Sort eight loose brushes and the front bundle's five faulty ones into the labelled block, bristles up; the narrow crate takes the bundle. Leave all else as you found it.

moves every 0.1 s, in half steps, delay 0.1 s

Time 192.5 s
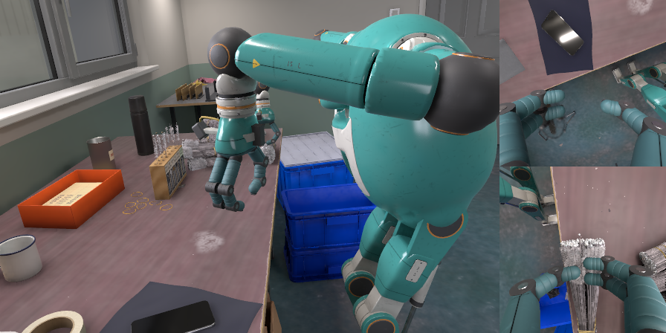C520 R502614613501597477402505517003t500488629i512509630m488509630e567524643 L489570395500600500551500586046t500532630i512469631m488469631e556525364

hold
hold
hold
hold
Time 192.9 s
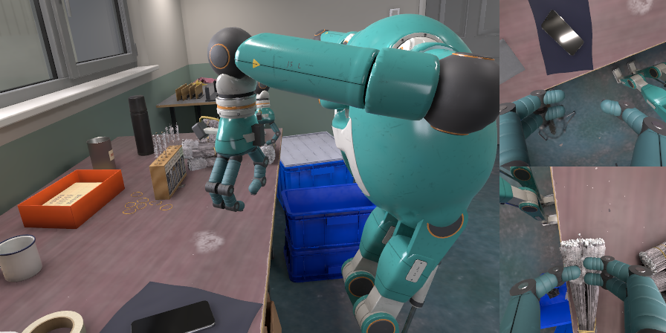C520 R502614613501597477402505517003t500488629i512509631m488509630e567524643 L489570395500600500551500586046t500532630i512469631m488469631e556525364

R498500499500502504500
R499500497501504513500
R502498496505506524500
R502498494507506531500
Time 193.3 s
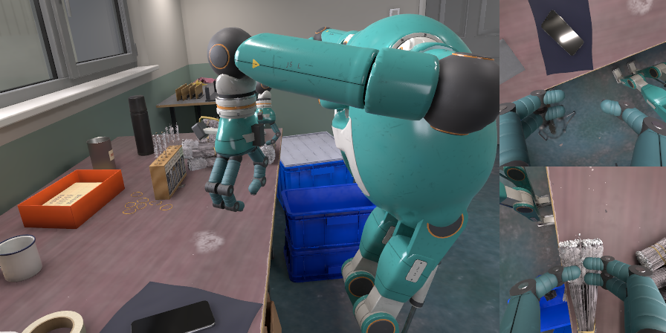C520 R501614613491597479402495519003t500488629i512509631m488509630e569519643 L489570395500600500551500586046t500532630i512469631m488469631e556525364

R501498492506506533500
R500498489505506530500
R498494480502504520500
R495494470501502509500
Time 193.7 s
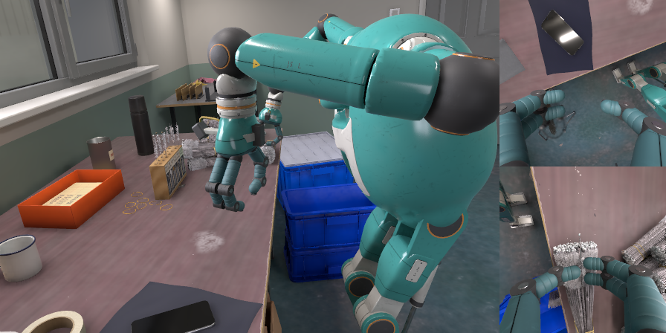C520 R501613610470594484406474523003t500488629i512509631m488509630e571509641 L489570395500600500551500586046t500532630i512469631m488469631e556525364

R493494465
R495494465
R496496479
hold
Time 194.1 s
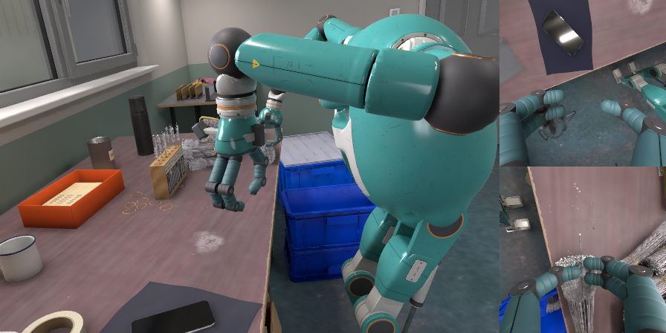C520 R500612604469594484406473523003t500488629i512509631m488509630e571512642 L489570395500600500551500586046t500532630i512469631m488469631e556525364

hold
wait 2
R500480500
R496458498499502502500
R487446490493506506500
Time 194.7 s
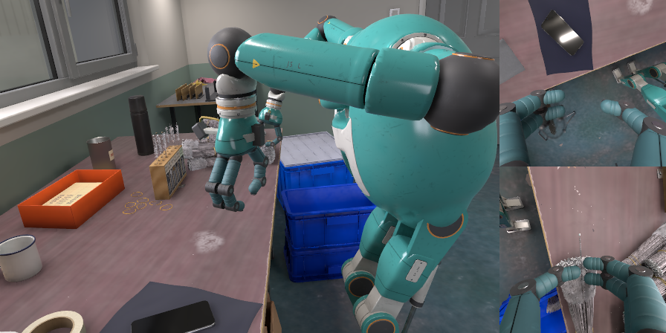C520 R500609604469594484407473523003t500488629i512509631m488509630e570507641 L489570395500600500551500586046t500532630i512469631m488469631e556525364

R473444476487510512500
R451442460480518522500
R435440447473524530500
R429442441469528533500
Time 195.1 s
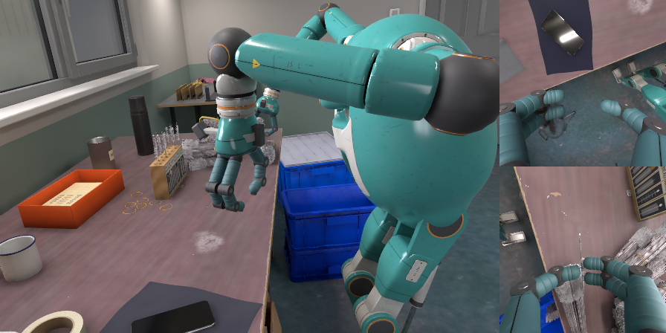C520 R492596597456587478414465536003t500488629i512509631m488509630e570501639 L489570395500600500551500586046t500532630i512469631m488469631e556525364

R430446439469528533500
R425444435467530534500e495580522
R421442435464532535500e491628522
R418444436465532538500
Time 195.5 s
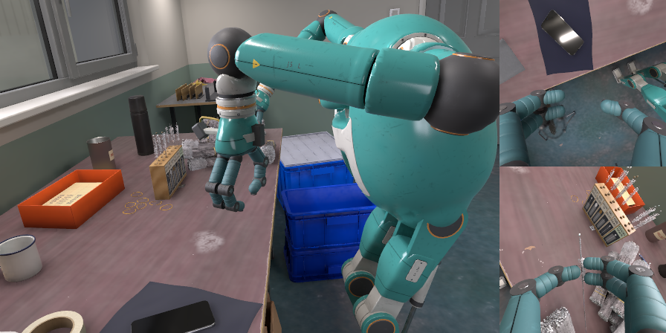C520 R475583583431567471434458562003t500488629i512509631m488509630e569518643 L489570395500600500551500586046t500532630i512469631m488469631e556525364

R418446436467532538500
R421450435468532536500
R422454433468532536500e433686431
R419460430468530536500
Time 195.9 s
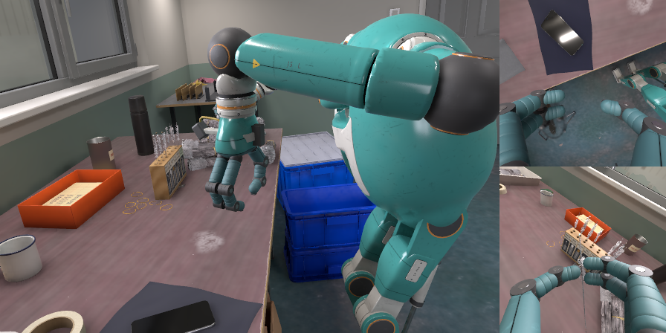C520 R458571570411539477462463585003t500488629i512509631m488509630e559559636 L489570395500600500551500586046t500532630i512469631m488469631e555525364

R415464428468530536500
R413468427468530535500e426632355
R415472428468530535500e433604343
R421478435472526532500t500506496i500494497m500495498e446576348
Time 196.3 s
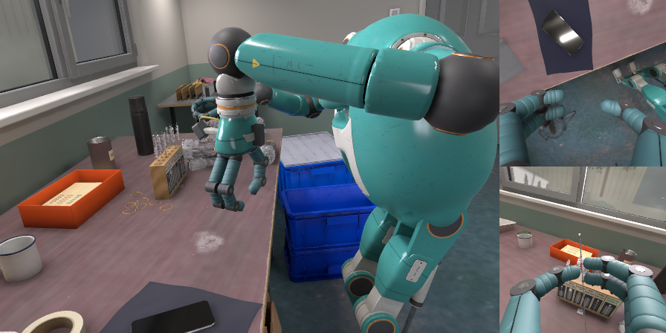C520 R439563555401510493491480598003t500488629i512509631m488509630e543588606 L489570395500600500551500586046t500532630i512469631m488469631e556525364

R433488448476522527500e463550370
R445496466483518521500e474528401
R454502481489512515500
R465506490492508510500
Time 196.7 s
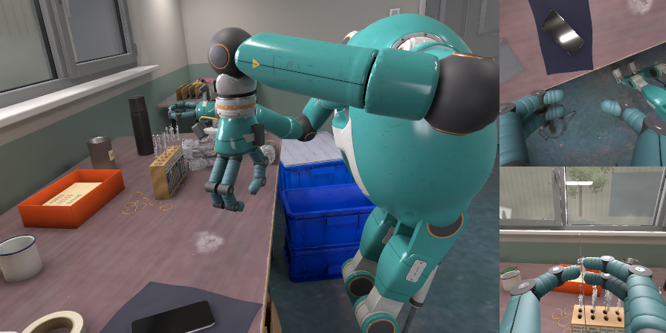C520 R425560545401493508508497600003t500488629i512509631m488509631e536595583 L489570395500600500551500586046t500532630i512469631m488469631e556525364

R482502497
R496500500499500502500
hold
hold
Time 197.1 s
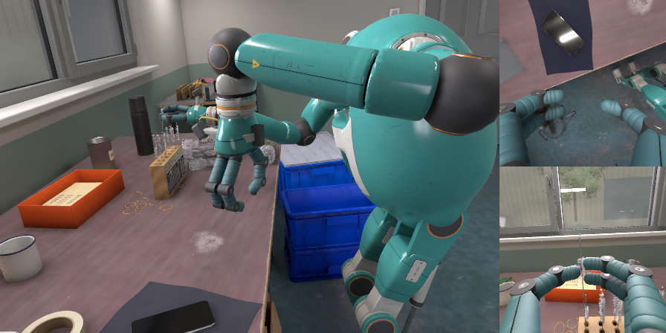C520 R422560545401490511511500599003t500488629i512509631m488509631e535595580 L489570395500600500551500586046t500532630i512469631m488469631e556525364

hold
R490504502
R481506503502500501500
R484508502
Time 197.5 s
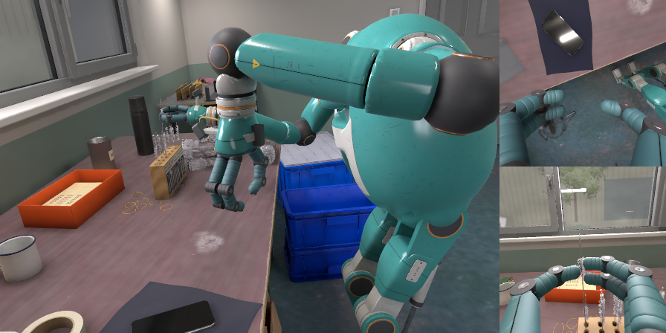C520 R420561545401489511511500599003t500488629i512509631m488509631e534595580 L489570395500600500551500586046t500532630i512469631m488469631e556525364

R491508501
R496510500
R498512499
R500514500
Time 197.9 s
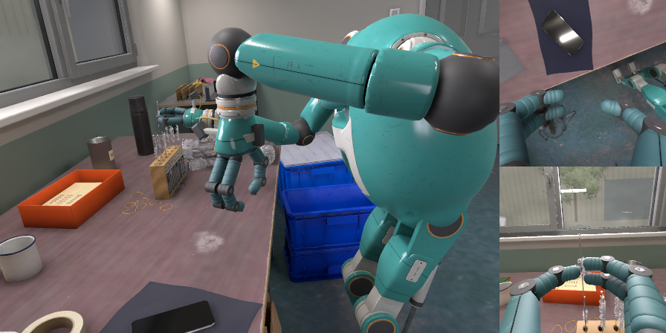C520 R419562545401489511511499599003t500488629i512509631m488509631e535595579 L489570395500600500551500586046t500532630i512469631m488469631e556525364

R500512500
R498508499
hold
R500500500
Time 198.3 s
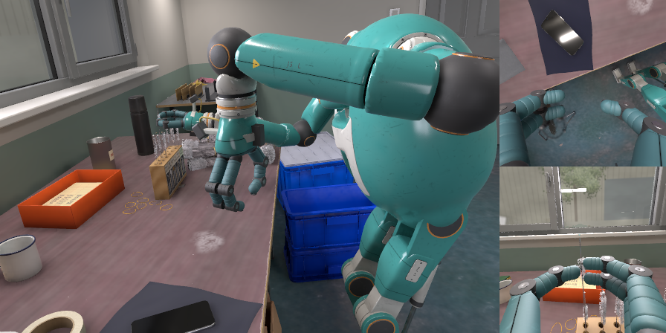C520 R418565545401489511511499599003t500488629i512509631m488509631e535596578 L489570395500600500551500586046t500532630i512469631m488469631e556525364

hold
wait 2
R497514501
R496530500499500497500e514514476
R496542500
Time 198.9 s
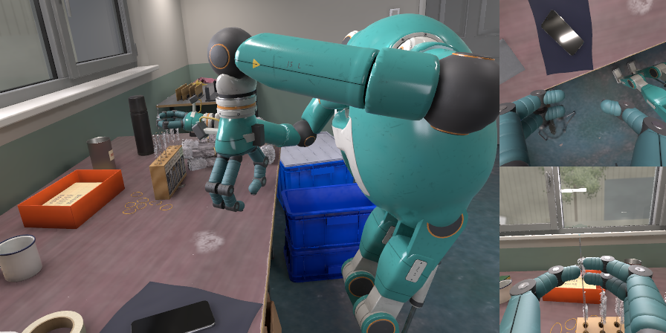C520 R418567545401489511511499599003t500488629i512509631m488509631e537597576 L489570395500600500551500586046t500532630i512469631m488469631e556525364

R496544500499500497500e519516471
R494546500499500497500e517516468
R493546501500502496500e516512472
R495548502e517512470
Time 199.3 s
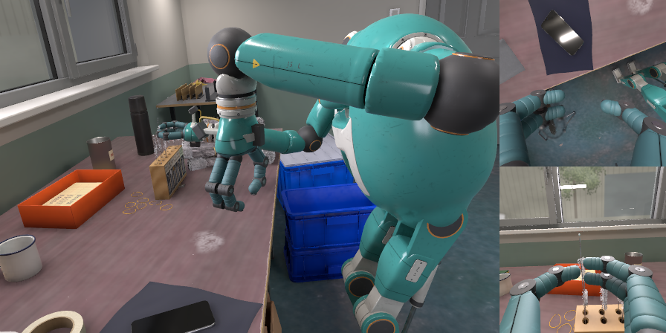C520 R417577545401492511511500599003t500488629i512509631m488509631e541600570 L489570395500600500551500586046t500532630i512469631m488469631e556525364

R496548500500500496500e519512465
R496550500e519512460
R496540500500500496500e516508461
R498530499e513504469
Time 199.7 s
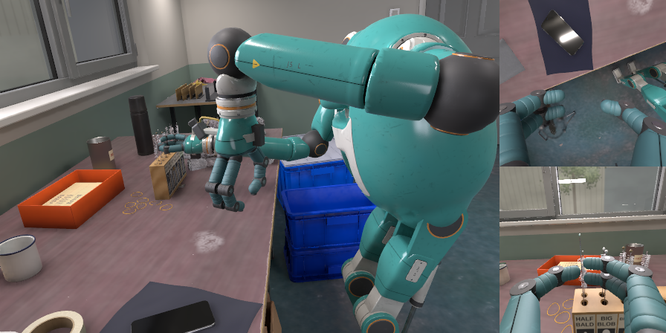C520 R416587546401495511511500599003t500488629i512509631m488509631e544602562 L489570395500600500551500586046t500532630i512469631m488469631e556525364

R500520500t500505497i500496497m500497498e509502478
R502512501t500502499i500498499m500499499e506502490
R503506499t500499500i500501500m500501500
R503500499t500498500i500502500m500502500
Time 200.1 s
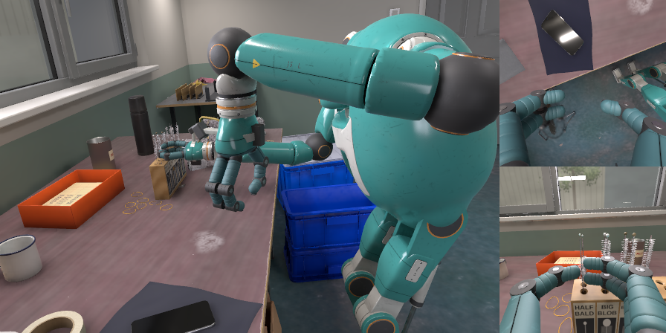C520 R416591546401496511511500599004t500488630i512509631m488509631e545603559 L489570395500600500551500586046t500532630i512469631m488469631e556525364

Rt500496500i500504500m500504500
Rt500494500i500506500m500506500
Rt500496500i500506500m500506500
hold
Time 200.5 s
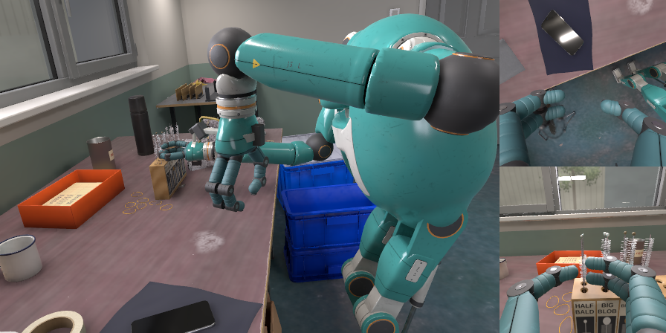C520 R416591546401496511511500599013t500483630i512513631m488513631e546603559 L489570395500600500551500586046t500532630i512469631m488469631e556525364

hold
hold
R516498498
R532496496
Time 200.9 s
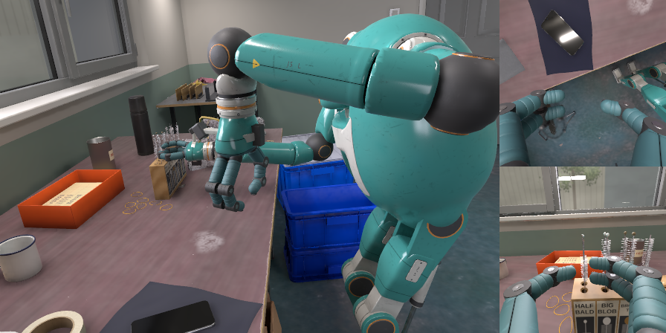C520 R416590546401496511511500599017t500482630i512516631m488516631e547603559 L489570395500600500551500586046t500532630i512469631m488469631e556525364

R547496496
R554494494
R550496495
R539496494
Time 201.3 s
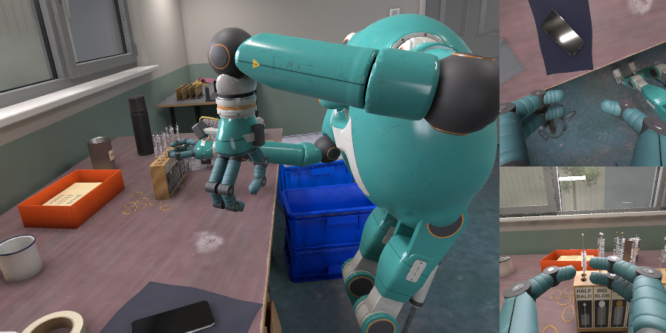C520 R426590544401496511511500599017t500482630i512516631m488516631e556607560 L489570395500600500551500586046t500532630i512469631m488469631e556525364

R521498496
hold
hold
hold
hold
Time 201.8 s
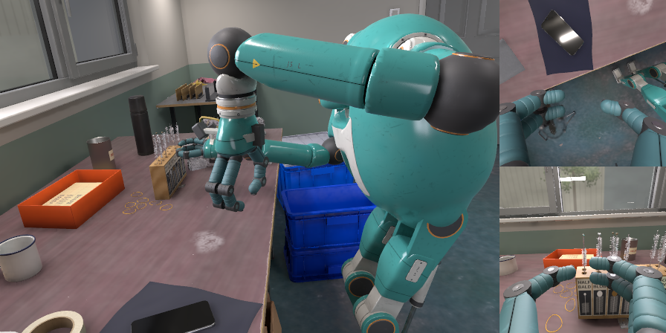C520 R430589544401496511511500599017t500482630i512516631m488516631e558607560 L489570395500600500551500586046t500532630i512469631m488469631e556525364

Rt500498502i500502502m500502502
Rt500489510i500514511m500514511
Rt500465518i500535517m500535517
Rt500454515i500545514m500545514
Rt500458506i500540506m500540506
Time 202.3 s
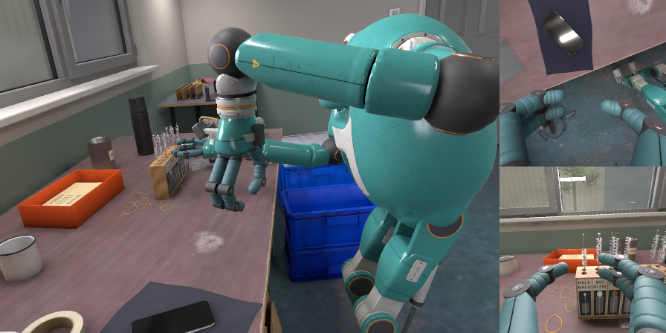C520 R430589544401496511511500599077t500453647i512547648m488547648e558607560 L489570395500600500551500586046t500532630i512469631m488469631e556525364

Rt500473499
Rt500486497i500514498m500514498
Ri500507498m500507498
hold
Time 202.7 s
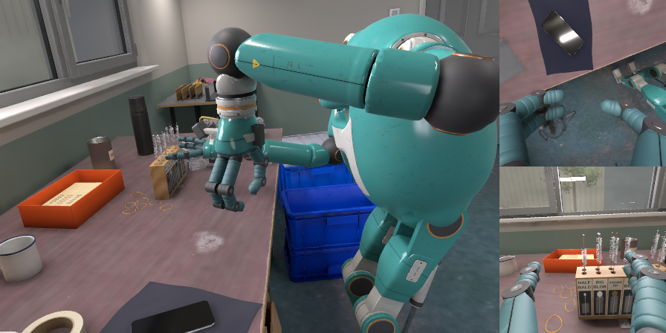C520 R430589544401496511511500599126t500425646i512573647m488573647e558607560 L489570395500600500551500586046t500532630i512469631m488469631e556525364

R503500503t500508499i500492499m500493499
R508500508502498496500t500512500i500489500m500489500
R517500518505494493500t500511500i500489500m500489500
R528502531511490489500t500509500i500489500m500489500
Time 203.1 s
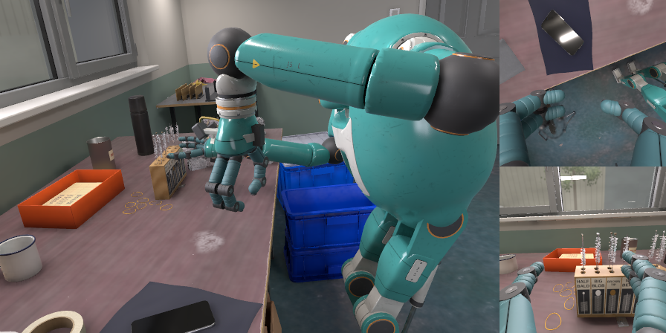C520 R432589546400498509509498600110t500436646i512563647m488563647e559608565 L489570395500600500551500586046t500532630i512469631m488469631e556525364

R543504548517484481500t500507500i500489500m500489500e516486639
R558504563522476472500t500506500i500489500m500489500e518462683
R570506572525472467500t500506500i500489500m500489500e524432698
R573506574525470467500t500506500i500489500m500489500e526404688
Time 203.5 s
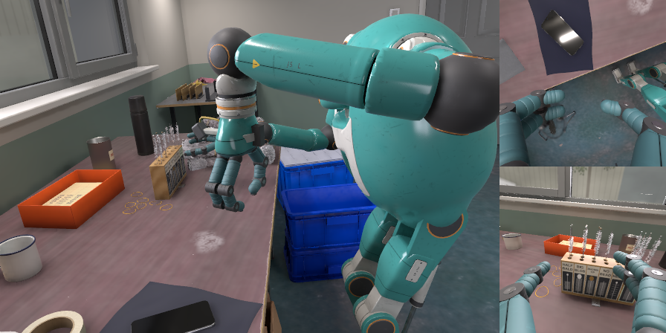C520 R444591558401516494492482598089t500444646i512550647m488550647e563600599 L489570395500600500551500586046t500532630i512469631m488469631e556525364

R573504575525472467500t500507500i500489500m500489500e529378672
R573506575527472466500t500508500i500489500m500489500e536370643
R572502577527470466500t500509500i500488500m500489500e545370612
R574504578527470466500t500509500i500495500m500495500e549366592
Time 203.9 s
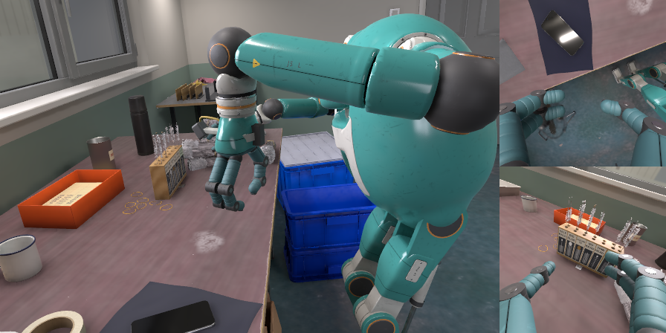C520 R460592574412542480465468588068t500453646i512537647m488538647e572574631 L489570395500600500551500586046t500532630i512469631m488469631e556525364

R572504577527472466500t500509500i500495500m500495500e543358574
R571506575525472465500t500509500e535344558
R570510577525470465500t500500499i500497499e524332540
R570516581528470464500t500504499i500495499m500494499e516340524
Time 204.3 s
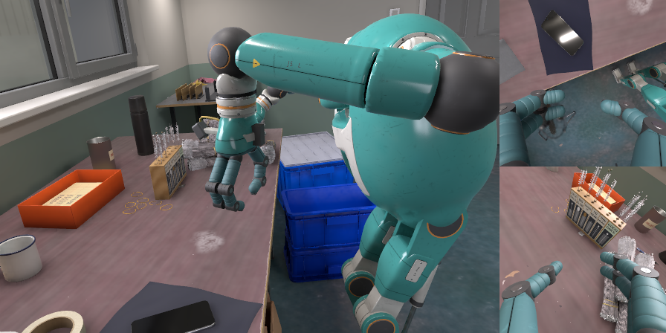C520 R476594590431567473438464570054t500462646i512533647m488533647e580541644 L489570395500600500551500586046t500532630i512469631m488469631e556525364

R573522584530468463500t500505500i500499500m500499500e506360502
R575528585532466459500t500505500i500498500m500498500e504398495
R575530585532466459500t500501500i500502500m500501500e502444494
R574538583531466461500t500501500m500501500
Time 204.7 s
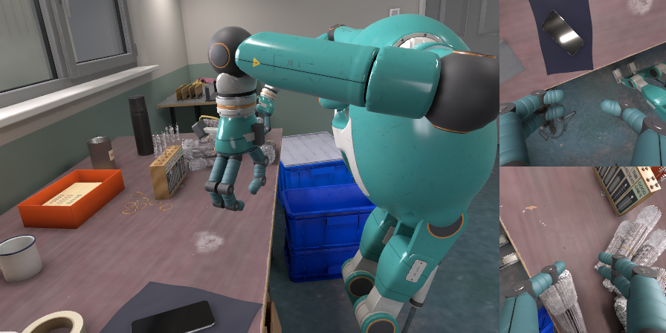C520 R493601609460589478415472544048t500466646i512531646m488531647e581519644 L489570395500600500551500586046t500532630i512469631m488469631e556525364

R567532578528468464500
R558530563524474469500
R543522548519480475500t500501500
R528514531513488484500
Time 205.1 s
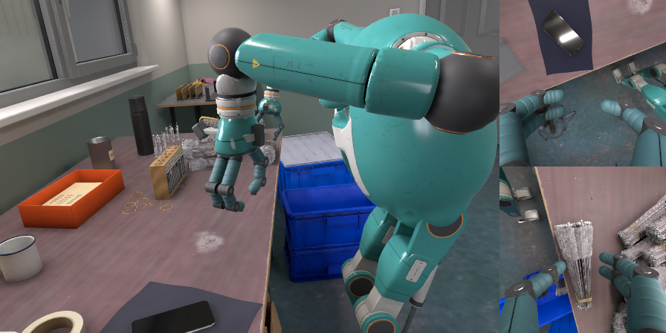C520 R505607623484598489403487522048t500466646i512532646m488532647e580515643 L489570395500600500551500586046t500532630i512469631m488469631e556525364

R514506519508494492500
R508504508503498497500
hold
hold
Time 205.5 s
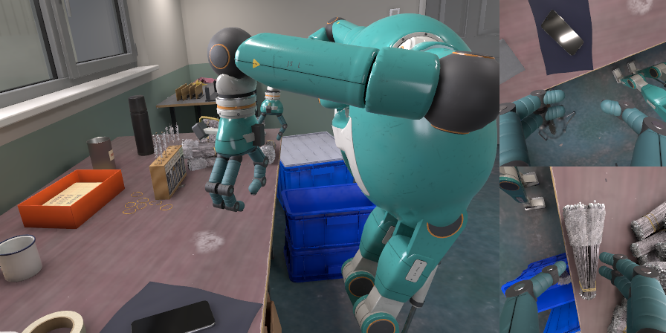C520 R508608625488599492402490519048t500466646i512532646m488532647e579514643 L489570395500600500551500586046t500532630i512469631m488469631e556525364

hold
hold
R505508498502500505500
R513514499504500510500
R520520499506500518500
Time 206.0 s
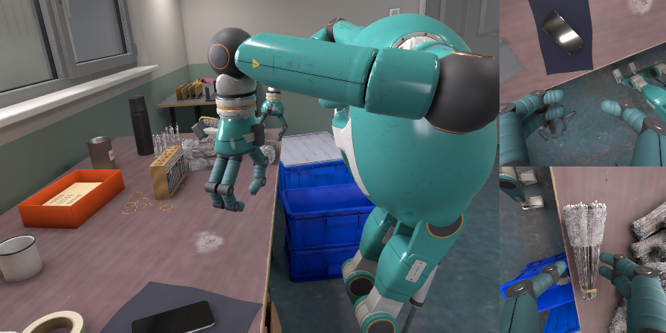C520 R509610625484599494403486519048t500467646i512532646m488532647e582517643 L489570395500600500551500586046t500532630i512469631m488469631e556525364

R520522498507500520500
R516520498507502516500
R508518497
R503518497501500503500
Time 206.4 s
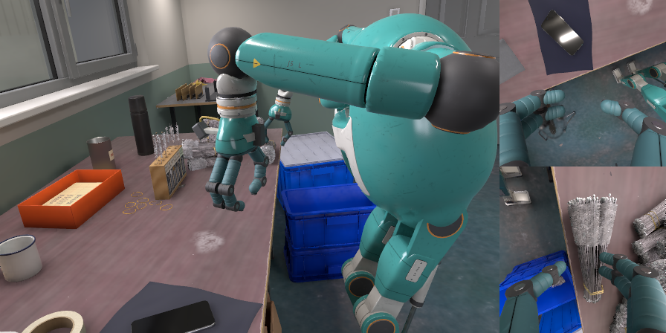C520 R512614625474596498405475519048t500467646i512532646m488532647e591522644 L489570395500600500551500586046t500532630i512469631m488469631e556525364

R500516500
R500510500
hold
Ri500502501
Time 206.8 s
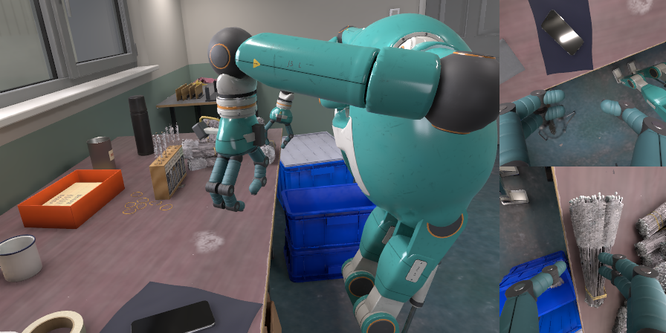C520 R512616625472596498405473518047t500467646i512531646m488532647e591523644 L489570395500600500551500586046t500532630i512469631m488469631e556525364

hold
Ri500503502m500501500
R501502498
R500500496
R498500490i500504502
R496500488
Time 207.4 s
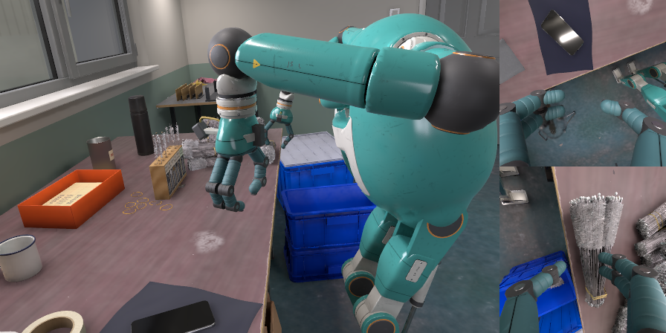C520 R512616624473596498405473519048t500467646i512531647m488532647e590523644 L489570395500600500551500586046t500532630i512469631m488469631e556525364

R497500486
R498498484e483490499
R497498481i500502500
R496498479
